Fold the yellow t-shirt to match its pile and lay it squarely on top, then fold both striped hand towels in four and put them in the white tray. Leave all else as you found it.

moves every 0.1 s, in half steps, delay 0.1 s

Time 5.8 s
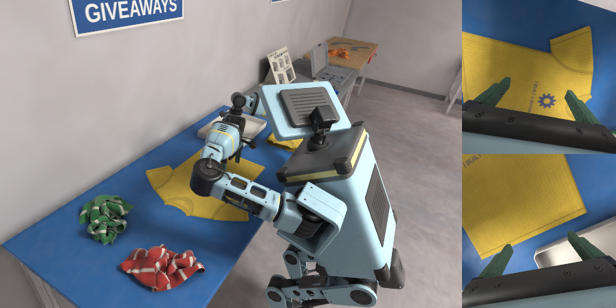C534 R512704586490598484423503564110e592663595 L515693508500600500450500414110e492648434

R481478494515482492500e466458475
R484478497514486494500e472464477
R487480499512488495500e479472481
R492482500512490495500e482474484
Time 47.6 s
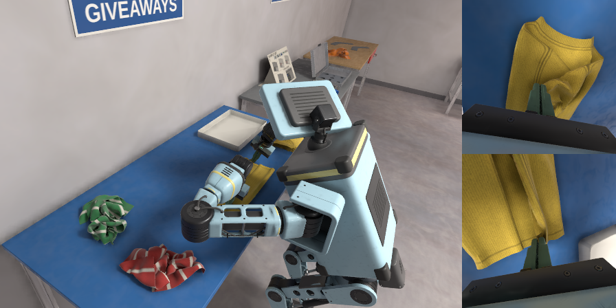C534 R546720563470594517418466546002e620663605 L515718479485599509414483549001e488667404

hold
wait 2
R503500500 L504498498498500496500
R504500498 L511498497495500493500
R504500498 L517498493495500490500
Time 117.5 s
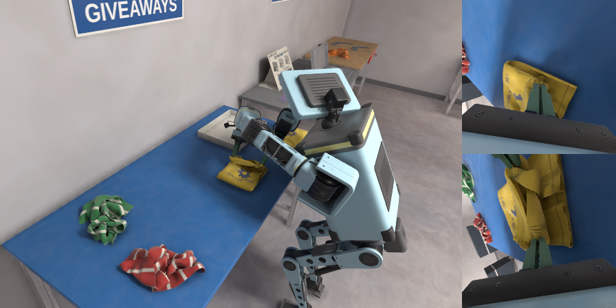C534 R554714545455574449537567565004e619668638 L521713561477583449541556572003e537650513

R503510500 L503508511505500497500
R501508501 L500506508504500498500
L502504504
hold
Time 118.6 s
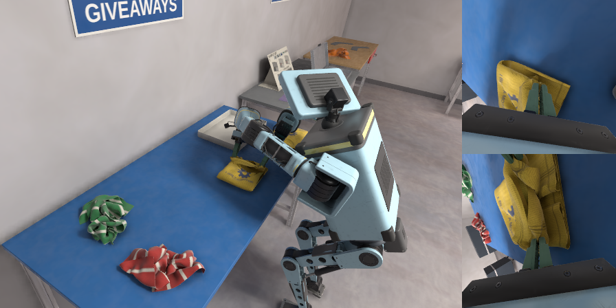C534 R554716545455574449537567565006e619669638 L521714563478585452542553574005e537651514

R502496504503500500506 L503498503501500499506
R502496504 L503498503
R502496504501500499506 L502498504503500500506
R503498505 L503498505
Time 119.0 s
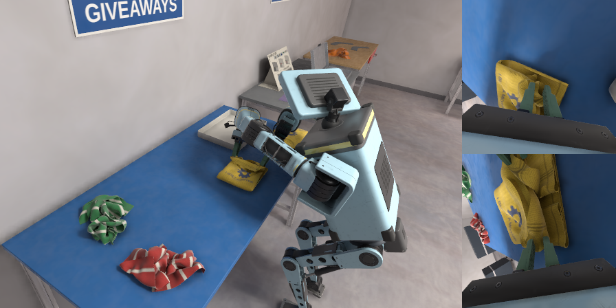C534 R555715546456575451537566566018e619668639 L522714564479585452542552574018e537651514

R502498504501500499506 L502498504501500499506
R503498503 L502498504501500499500
R503498503503500500500 L502498504
hold
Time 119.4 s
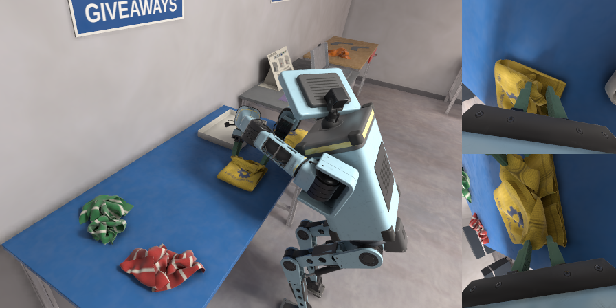C534 R555715547456576451538565566030e620667639 L522714565480586454543550575030e537651514

hold
hold
R505496507503500497500 L505498507504500498500
R509492516508500494503 L508492515510500495503
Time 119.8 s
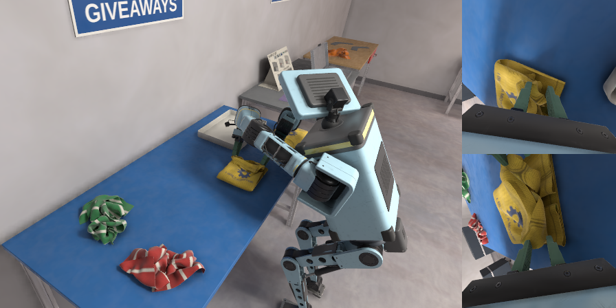C534 R556714547456576452538564567030e620667639 L523713565480586454543550575030e538651514

R516482530518500492500 L516480527515500492500
R522474538525500487500 L520472534521500489503
R519468533527500484500e490436491 L517468532521500489500
R513468522526500483505 L511466521519500488503
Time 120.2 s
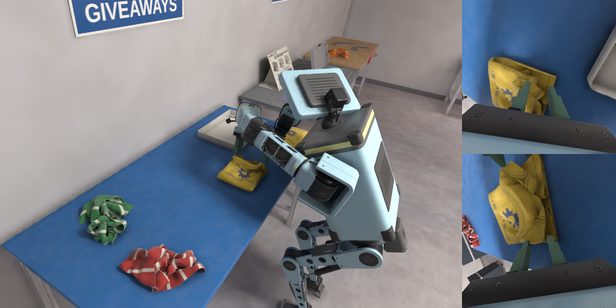C534 R559711553461584461542554573033e621660639 L526710570485592463545540580035e537649514

R505464510525500484500 L505464510518500489500
R500460503523500486503 L499462501516500491503
R497456497520500486500 L498458496514500491500
R496454496520500486503 L498458493511500491503
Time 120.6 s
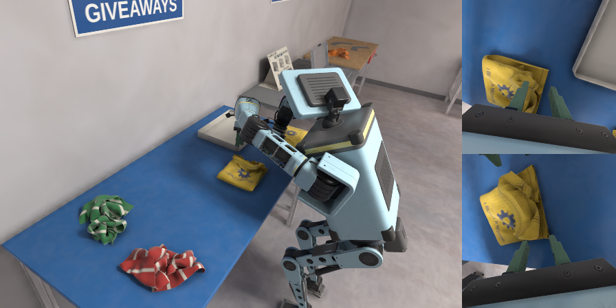C534 R560703556471593477547534581041e615648635 L527702573492597476548525584041e534645509

R492452491519500485500 L495456490509500492500
R489450488518498486500 L492456488509500492500
R491462489512498489500e478462467 L492466488
R494476492507500495500 L495478490503500497500
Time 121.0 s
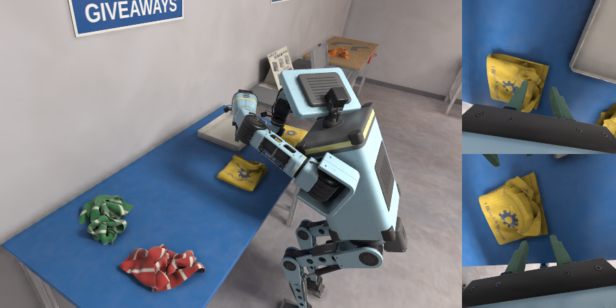C534 R558692554482598491549516586044e606636625 L526691571498599484549515586044e530640502

R498488496503500497500 L498488496
hold
hold
L500502500
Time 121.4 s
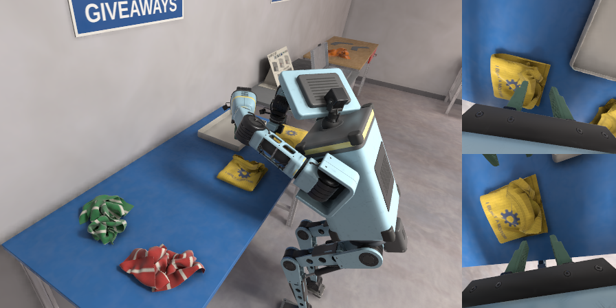C534 R558689553485599493549514586044e606635623 L525689570499599485549514586044e529640501

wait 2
R499502501 L500502500
Le503490500
hold
Re500490500 L500500500e500490500
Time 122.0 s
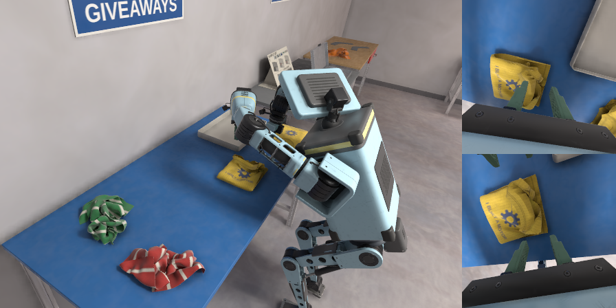C534 R558689553484599493549514586044e606635623 L525690570499599484549514586044e529639501

R500502500e500488500 Le499492499
Re499484499 Le500486500
Re499486499 L500504500e500488500
Re499482499 Le500484500
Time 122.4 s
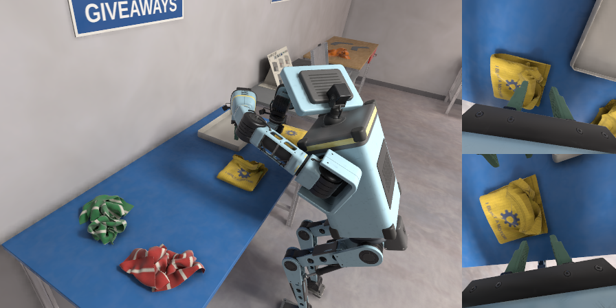C534 R558689553484599493549514586044e605631623 L525689570499599484549514586044e530636501

Re499482499 Le500484500
R499502499e500478497 L500502500e500480500
Re500478497 Le503480500
Re500480497 Le501480501
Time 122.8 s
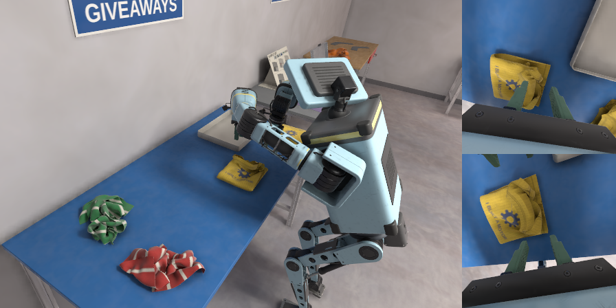C534 R558690553485599493549514586044e605628623 L525690570499599484549514586044e530633501

Re500478497 Le504482501
R500500500e500478497 L500502500e506482503
Re501476496 Le509480502
Re503472494 Le510478504
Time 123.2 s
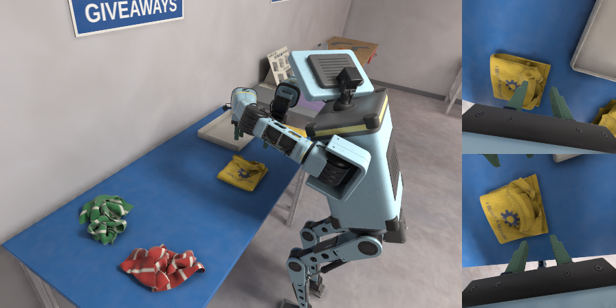C534 R558690553484599493549514586044e605623622 L525690570499599484549514586044e531629501

Re503472494 Le513480504
R500500500e504472493 Le514478505
Re505474491 Le517478505
Re504474490 Le520482505
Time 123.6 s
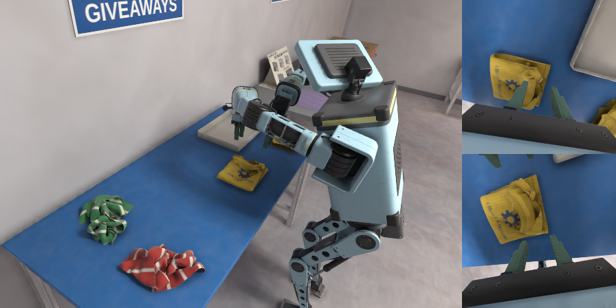C534 R558690553485599493549513586044e606616620 L525690570499599484549514586044e535623502

R500498500e507474490 L500498500e520484505
Re505480491 L501500499e517488505
R500498500e505486494 Le514490502
Re504488496 L500496500
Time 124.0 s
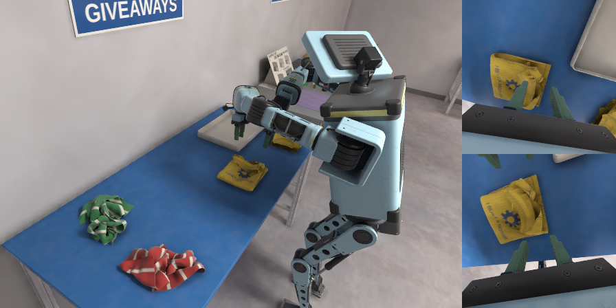C534 R558690553484599493549513586044e607612618 L525690570499599484549514586044e538621503

hold
R500498500
hold
hold
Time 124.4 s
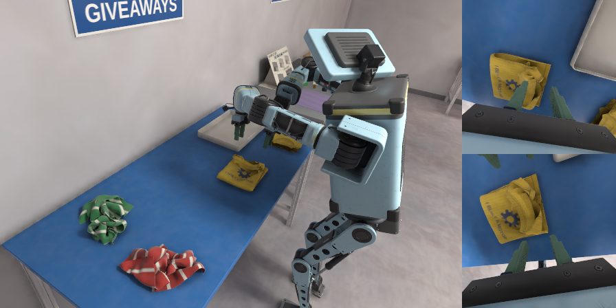C534 R558690553485599493549514586044e607611618 L526690570499599484549514586044e539620503

hold
hold
R497498495 L497498495
R492498488501502499503 L494500486501500499503
R486500474504502498500 L487500472504500496500
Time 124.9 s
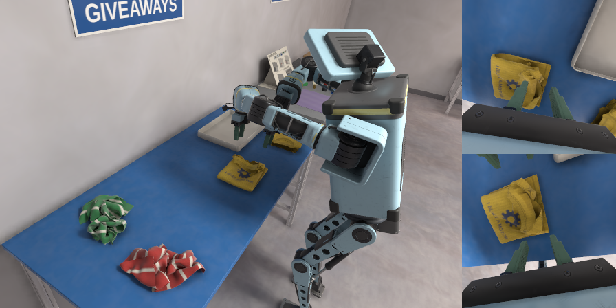C534 R557690552485599494549513586047e606611616 L525690569500599485549513586047e538620502

R479504460505500497500 L478502459507498495500
R472508448510500495500 L471504445508498494500e460490434
R468512439511500494500 L470508435508500491500e459492426
R467514438510500495500 L468512434508500491500e463498424
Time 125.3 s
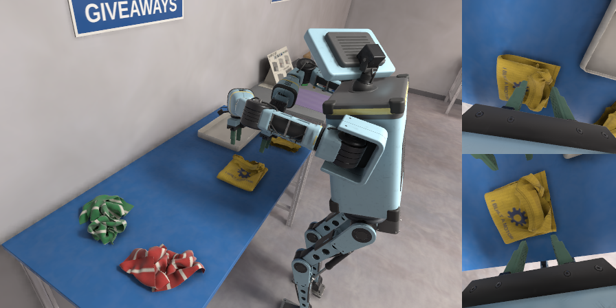C534 R551691542488599500550506586047e596611604 L519690558504599490549506587047e530618488

R468522439507500495503 L470520435507500493503
R468522442505500497500 L471518439505500494500
R470526444504500498500 L474524442504500496500
R471528445 L474526445
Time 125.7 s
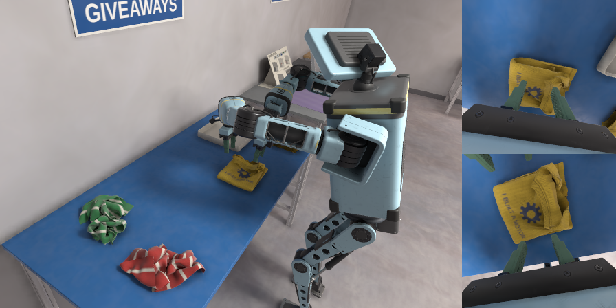C534 R546695530491600504550501587050e589615592 L514695546509599494549501587050e525620477

R473532449e478522440 L476528446e489506455
R473542452 L477538450e491510462
R473548455 L478546453e492518466
R478548462 L482546460e494522473
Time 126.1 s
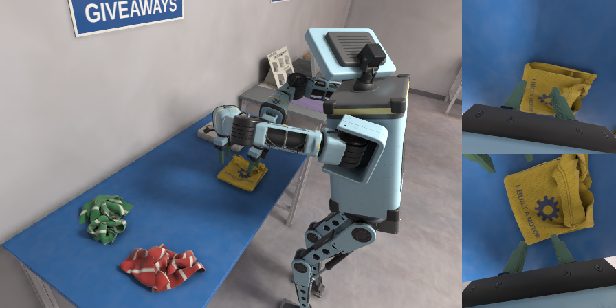C534 R540704519491599505550500587050e585620579 L508702535509599495549500587050e522622467

R483538471 L486536471e499516480
R490526481 L492524482
R494516489e499524489 L497516489
Re500520497 L498508496
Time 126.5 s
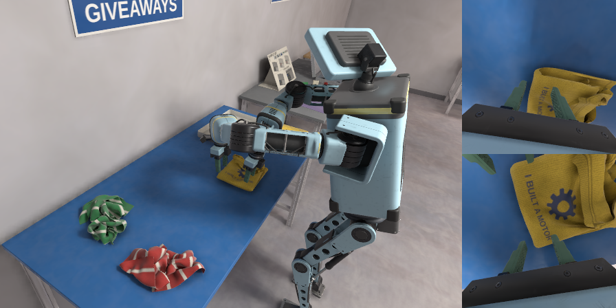C534 R536711513491599505550500587050e583629570 L506709529509599495549500587050e521626462

hold
R499498501
hold
hold
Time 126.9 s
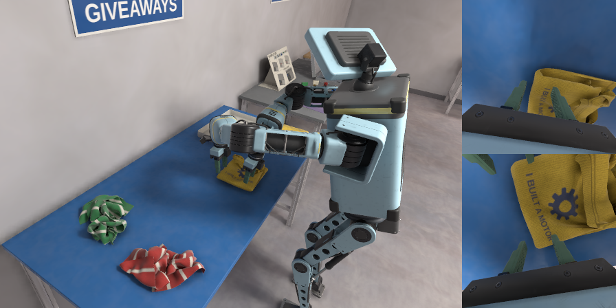C534 R536712514490599505550501587050e583630570 L506710529509599495549500587050e521627462

hold
R501506499 L500506500
R501514499 L501514501
R501522499 L503524500
R501526499e503526497 L501528501
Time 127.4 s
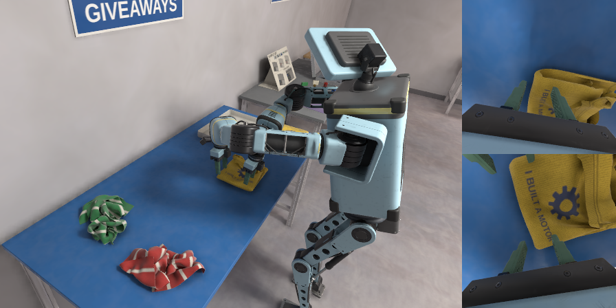C534 R536714513490599505550501587050e583632569 L506713529509599495549500587050e521628463

R503530497e504538498 L501532501
R503530497 L501530501
R501524499 L503524500
R501518499 L500516500
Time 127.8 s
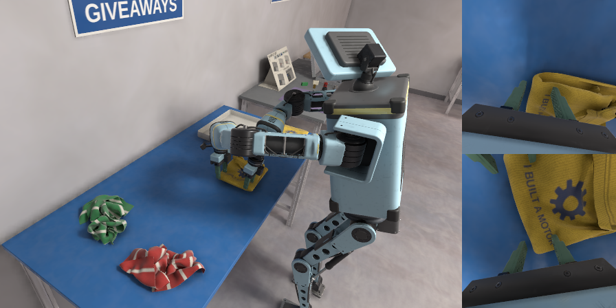C534 R537720513491599505550501587050e584637569 L506718529509599495549500587050e522631464

R501510499 L500510500
L500504500
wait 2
L500502500
R500502500 L500504500
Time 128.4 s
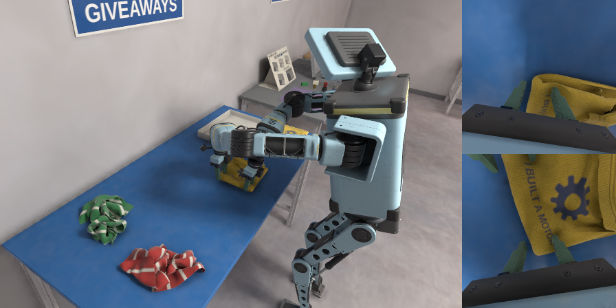C534 R537722513490599505550501587050e584639569 L506720529509599495549500587050e522633464

R500504500 L501504501
R500506500 L503504500
R500506500 L501506499
L499506499
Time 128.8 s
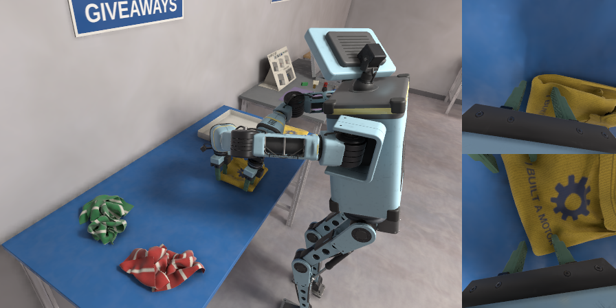C534 R537722513490599505550501587050e584639568 L507721529509599495549500587050e522634465

R500504500 L500506500
R499504501 L501506501
R499504501500500500494 L500506500500500500494
hold
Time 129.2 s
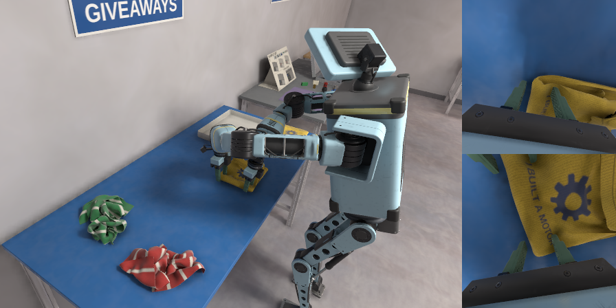C534 R537723513490599505550501587050e584640568 L507722529509599495549500587050e522634465

hold
R500502497 L501502499
R499502499500500500493 L501502499500500500493
R500502500
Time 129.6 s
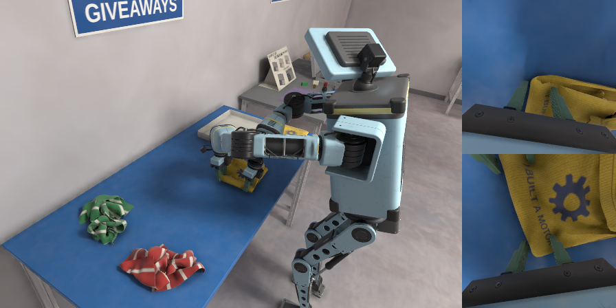C534 R537724513490599505550501587044e585640568 L507722529509599495549500587044e522634465

L499504499
R500502500
R500504500500500500492 L500504500499500501492
hold
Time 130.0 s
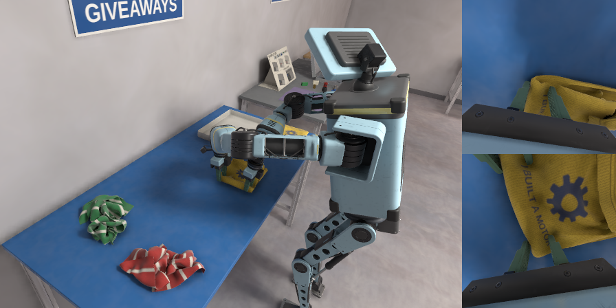C534 R537724513491599505550500587037e585640568 L507722529509599495549500587037e522635465

hold
R499504499
R499504499500500500494 L499506499500500500494
hold
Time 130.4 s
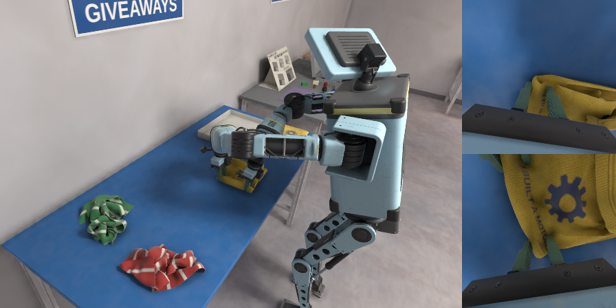C534 R537724513491599505550500587024e585640568 L507723529509600495549500587024e522635465

hold
R499504501 L500504497
R499504501500500500493 L500504497499500499493
hold
hold
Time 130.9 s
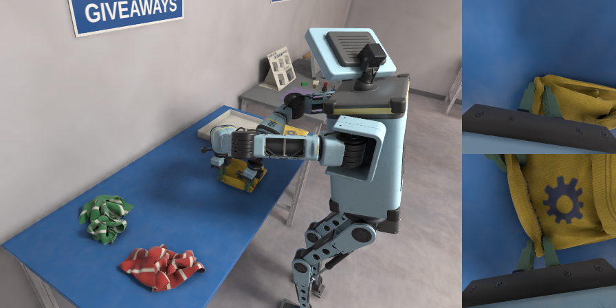C534 R537724513491599505550500587018e585640568 L507723529509599495549500587018e522635465

L499506499499500501500
R499504499500500500493 L499506499499500501493
L499504499
R500504500499500499494
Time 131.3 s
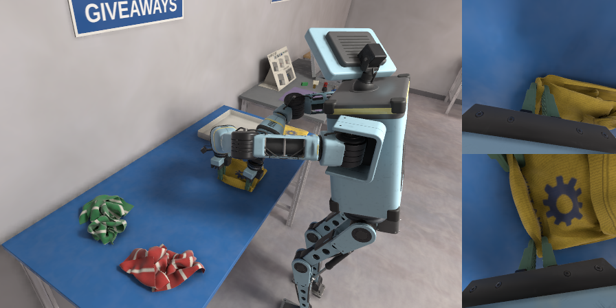C534 R537724513490599506550500587013e585640567 L507723529509599495549500587012e522635465

hold
L499506499500500500495
R500506500
L500504500
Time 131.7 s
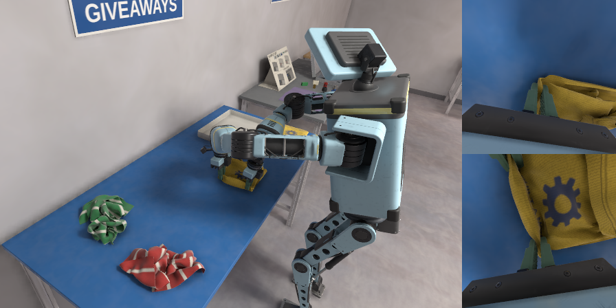C534 R537724513491599505550500587009e585640568 L507723529509599495549500587008e522635465

R500504500
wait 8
L500506500
hold
hold
hold
hold
L500504500
R500506500
hold
R500504500
L500506500
hold
hold
hold
R500506500
hold
hold
R500504500
hold
L500504500
hold
hold
R500506500 L499506501
hold
R500504500
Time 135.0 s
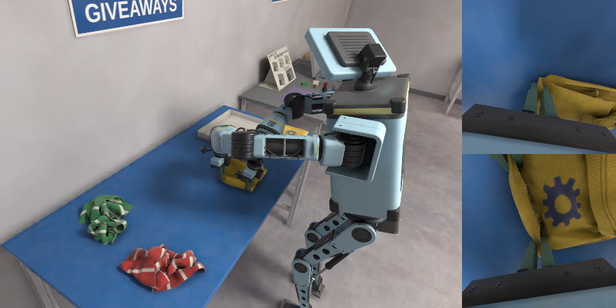C534 R537724513491599505550500587008e585640568 L507723529509599495549500587008e522635465

hold
R500506500
hold
L500504500
R500504500
hold
L500506500
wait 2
R500506500
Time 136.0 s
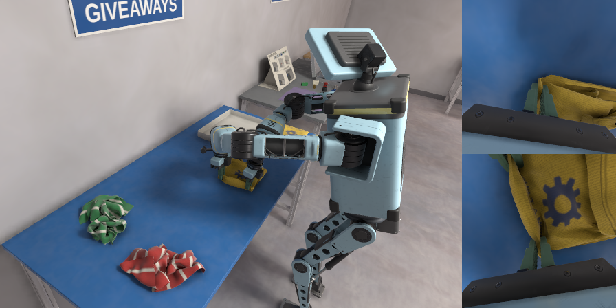C534 R537724513491599505550500587008e585640568 L507723529509599495549500587008e522635465

hold
hold
hold
R500504500
hold
hold
R500506500 L500504500
hold
hold
R500504500 L499506501
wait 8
R500500500 L500500500
R501492501 L501492501
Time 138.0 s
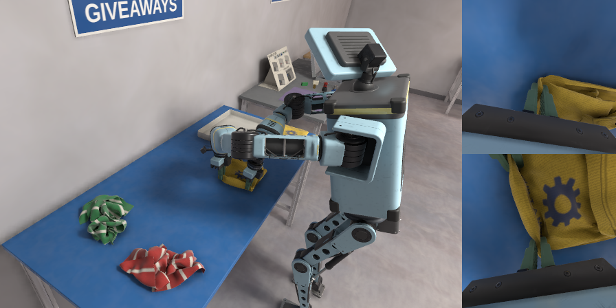C534 R537724513491599505550500587008e585641568 L507723529509599495549500587008e522635465

R501480501 L502478504
R501466501 L502462507
R504450504 L502446510
R507440507 L503438511
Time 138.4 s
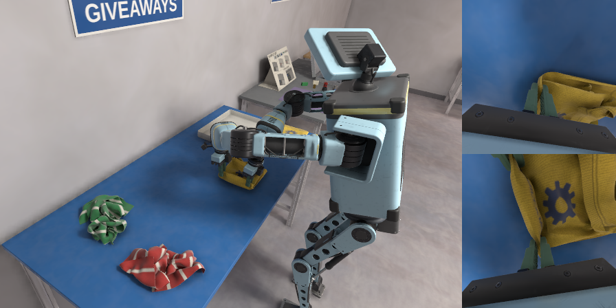C534 R537717513491599505550500587008e584636570 L507715530509599495549500587008e521631464

R508436509e497456524 L508434515e497460500
R508436512500500500500 L509434516e499460504
R510434519 L510434519e500464508
R513434522 L511434523e502466510
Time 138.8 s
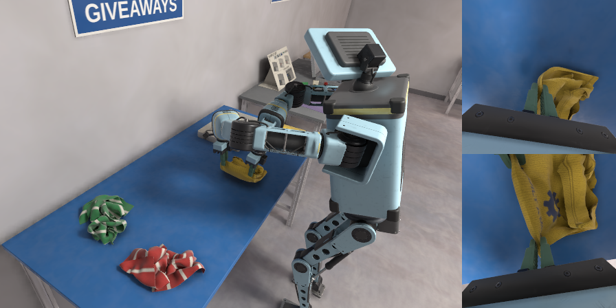C534 R539704515490599505550501587008e584629575 L509702533509599495549500587008e521625464

R513436525 L513436525e504468514
R514436526 L511436526e505468515
R516438527 L511438526
R517442529 L514444526
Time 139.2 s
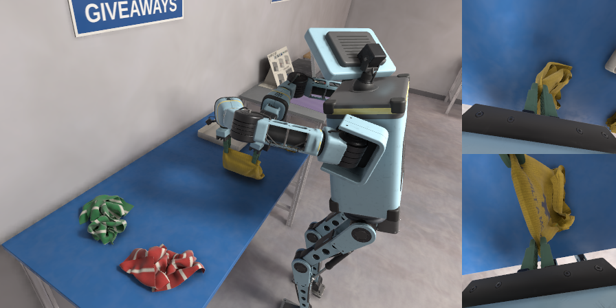C534 R542690521490599505550501587008e585620582 L511688538509599495549500587008e522617466

R516442533500498500500 L513442530500498500500
R519442536500496500500 L516440536500496500500
R521444540501494499500 L518442537500494500500
R522444541501492499500 L518444537500492500500e515468532
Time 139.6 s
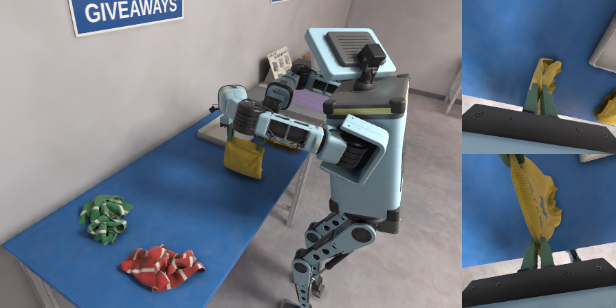C534 R546676529490599504548501588008e590611593 L515674546509599495547500588008e524611472

R522448544500490500500 L516448536500490500500
R524452545500488500500 L515450535500488500500
R522458544501486499500e531472541 L511458526500486500500
R521464543501484499500 L508462518500484500500
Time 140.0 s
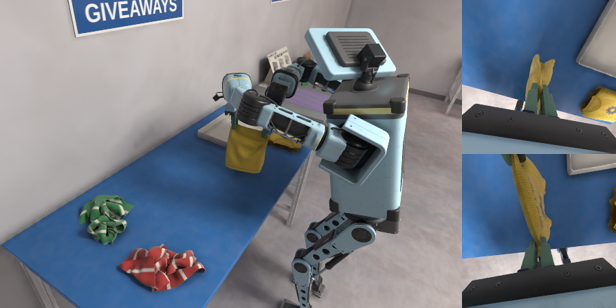C534 R551665539490599504540501592007e596606602 L519664553510599496539500592008e527605479

R519468541501480499500 L506468511500482500500
R519472544501476499500 L506474508500476500500
R518472546500472500500 L507472507500470500500
R517474544500468500500 L507474504500468500500
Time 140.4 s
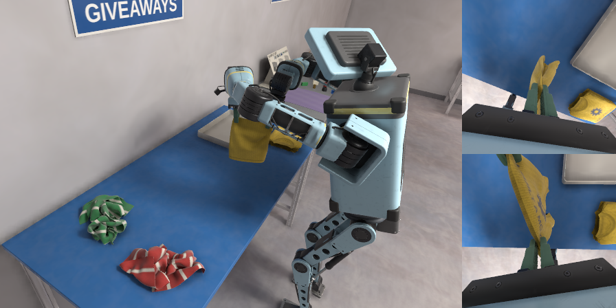C534 R554660547489599503526500597007e601603609 L520658555510599497525500597008e528603480

R514480542501464499500 L507478501500466500500e503480494
R511484539501464499500 L506482500500464500500
R508488534501464499500e527498527 L507488498500464500500
R504492528500466500500 L507494498501466501500
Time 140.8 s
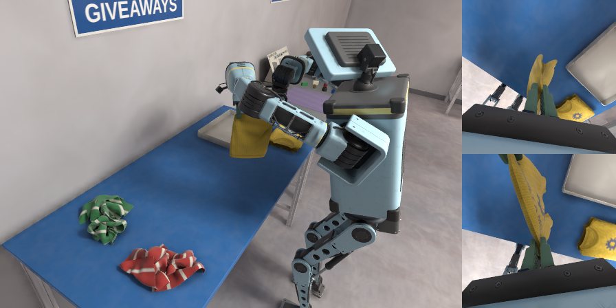C534 R557655556489599499497500600007e610603618 L522653555511599500496500600008e529599478

R501498523500468500500 L507498495500468500500
R500502521501470499500 L507502493500468500500
R497500521501470499500 L507500493500468500500
R495500520500470500500 L507500493500470500500
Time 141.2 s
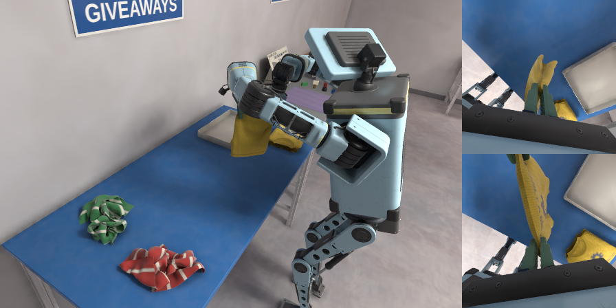C534 R557655561490599497474500597007e613605621 L524653554510599503473500596007e528597475

R494500519500470500500 L509500492500470500500e499488489
R494500519500468500500 L512500489500470500500e501482487
R494500519500468500500 L511498488500468500500
R492500517501468499500 L511500485500468500500
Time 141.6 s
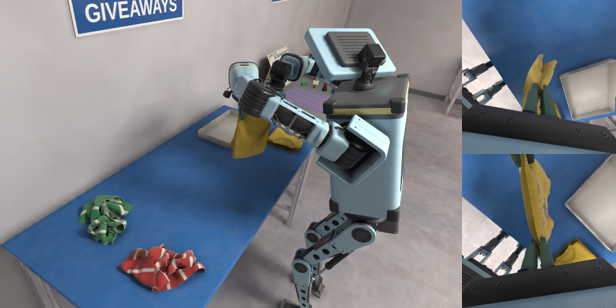C534 R556655565490599494452501588007e615608624 L526653552509599505451500587007e528595471

R490500518503468500500 L512498487500468500500
R488500516501468501500 L512500484500468500500
R488500516500468500500e503502503 L512500484500468500500
R488500513500468500500e501500501 L513500482500468500500
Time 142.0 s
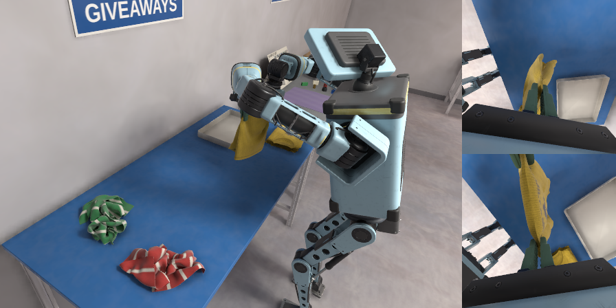C534 R554655569492599493435500576007e615609624 L528653549507599507434500575007e527593468

R485498514500468500500 L513500479500468500500
R485500514500468500500 L512500478499468499500e501486474
R486500509500472500500 L510498482500472500500e505482480
R491500508500478500500 L509500484500478500500e503486484
